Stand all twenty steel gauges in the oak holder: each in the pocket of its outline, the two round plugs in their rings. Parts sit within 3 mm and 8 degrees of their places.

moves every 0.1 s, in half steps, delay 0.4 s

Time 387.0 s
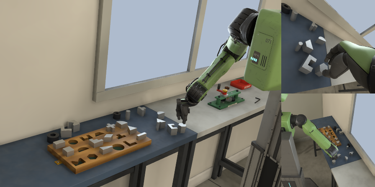C522 R574680633512599509476494597024t515527625i524566626m506566625r490540566e623593645

hold
hold
hold
Rt500495500i500506500m500506500
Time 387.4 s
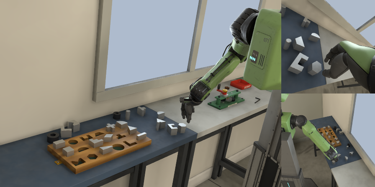C522 R577680635512599508479494598024t515527625i524566626m506566625r490540566e625594645

Rt500489500i500511500m500511500
hold
hold
hold
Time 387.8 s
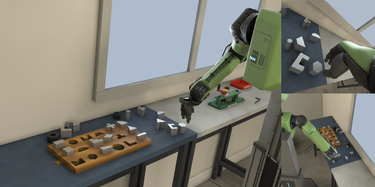C522 R576680634512599508478494597024t515527625i524566626m506566625r490540566e625594645

hold
hold
hold
hold
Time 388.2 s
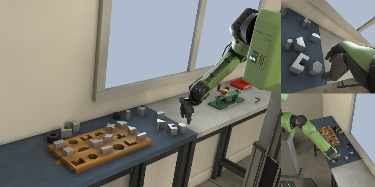C522 R576680634512599508478494597045t515516625i524577626m506577625r490540566e625594645

hold
R497502499500500500500
R490510497
R483518496499500498500
R481526497497500499500
R484530498497500497500
R491530499497500497500
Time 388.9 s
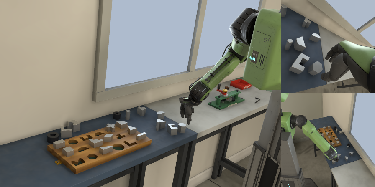C522 R576681634512599508479494598045t515516625i524577626m506577625r490540566e625595644

R497526499
R500520500497500499500
R500512500
hold
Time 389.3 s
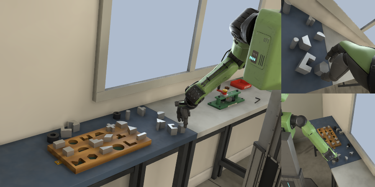C522 R573687634514599506479497598045t515516625i524577626m506577625r490540566e625601640

R500502500
hold
hold
Rt500508500i500494500m500495500
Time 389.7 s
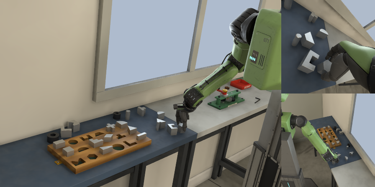C522 R573690634515599505479499598045t515516625i524577626m506577625r490540566e625603638

hold
R500498500500500500500t500508500i500494500m500495500
Rt500502500i500494500m500495500
Ri499499500m500494500
Rt501506498i499497499m500498499
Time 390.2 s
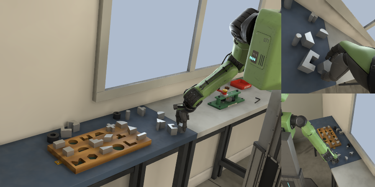C522 R573690634515599504479499598043t515518625i524576626m506576625r490540566e625603638

Rt502519495i499493498m500495498r500500498
Rt503529491i499488497m500491496r500500497
Rt503531490i498485496m499487495
R501500497t502529490r500500497
